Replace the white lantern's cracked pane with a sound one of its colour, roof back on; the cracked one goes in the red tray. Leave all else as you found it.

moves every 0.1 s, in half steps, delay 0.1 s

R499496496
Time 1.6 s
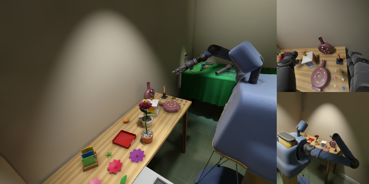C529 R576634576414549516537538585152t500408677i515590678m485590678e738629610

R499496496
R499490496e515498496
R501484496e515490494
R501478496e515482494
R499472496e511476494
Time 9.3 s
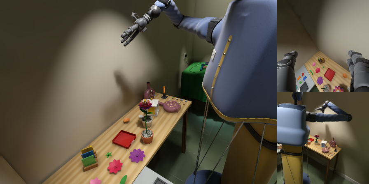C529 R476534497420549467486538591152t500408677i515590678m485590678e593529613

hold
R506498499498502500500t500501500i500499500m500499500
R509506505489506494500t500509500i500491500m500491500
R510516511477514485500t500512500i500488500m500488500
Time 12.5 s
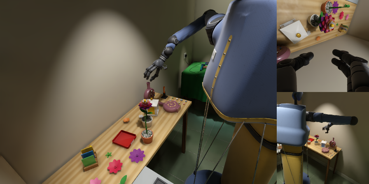C529 R511625534435572475449435444057t500459676i515539678m485539678e655527610

R523554506456556481500
R521550507459556482500
R519548505459556482500
R517544503459554484500e494510501
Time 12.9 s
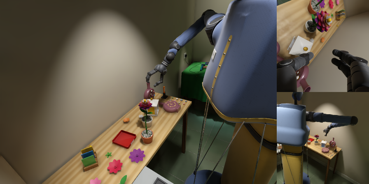C529 R516638536436574479425434495057t500459676i515539678m485539678e654527610

R517544503461554484500e496508503
R516540501461554486500e494506503
R514540502459554486500
R512542500461554486500
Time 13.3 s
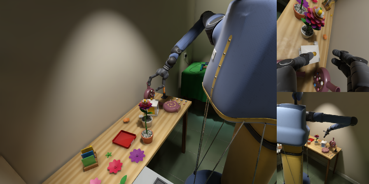C529 R519648537436575482427449545057t500459676i515539678m485539678e651529611

R508548501466550487500
R504548497472542490500
R499542496483524495500
R493532497494508499500
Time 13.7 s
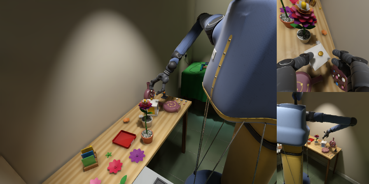C529 R520659538437577485445470578057t500459676i515539678m485539678e645532612

R495516497
hold
hold
hold
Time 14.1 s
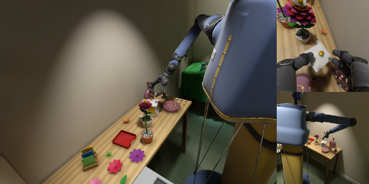C529 R519662538437576485446471579057t500459676i515539678m485539678e641534613

hold
R501496496
R501496494
R501496496
hold
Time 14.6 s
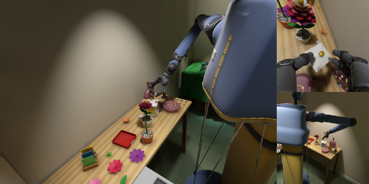C529 R518662537437576485446471579057t500459676i515539678m485539678e641534613

R502496498
hold
R497504494t500507500i500493500m500493500
R487518492t500501500i500499500m500499500
R478532491t500504500i500497500m500497500
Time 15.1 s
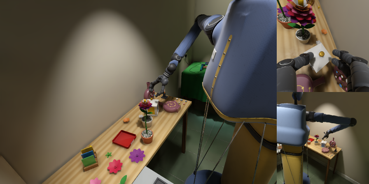C529 R518662537437576485446471579055t500460677i515538678m485538678e640535613

R478540491t500505500i500495500m500495500
R482540491t500505500i500495500m500495500
R487534492t500505500i500495500m500495500
R495524495t500505500i500495500m500495500
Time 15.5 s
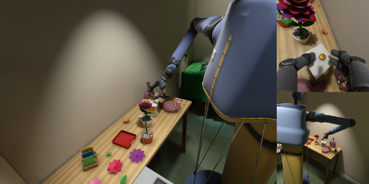C529 R513671535437576485446471579044t500466677i515533678m485533678e630541614

Rt500501500i500499500m500499500
R502498498t500505498i500496499m500496499
Rt500501500i500499500m500499500
Rt500504499i500497499m500497499
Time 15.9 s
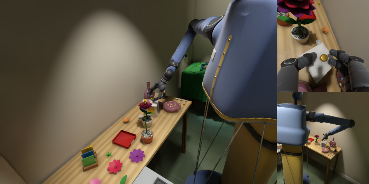C529 R512675535437576485446471579037t500470676i515529678m485529678e627543615

R502498498t500504501i500495501m500495501
Rt500510501i500489501m500489501
Rt500510501i500490501m500490501
Rt500501500i500498500m500498500
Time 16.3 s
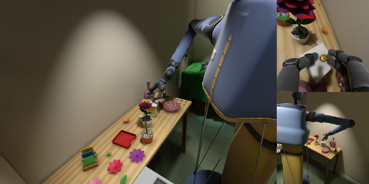C529 R512675535437576485446471579026t500476676i515524678m485524678e627543615

Rt500502498i500499498m500498498
Rt500505497i500497498m500495497
Rt500503499i500499499m500497499
Rt500503499i500499500m500497499
Ri500499500
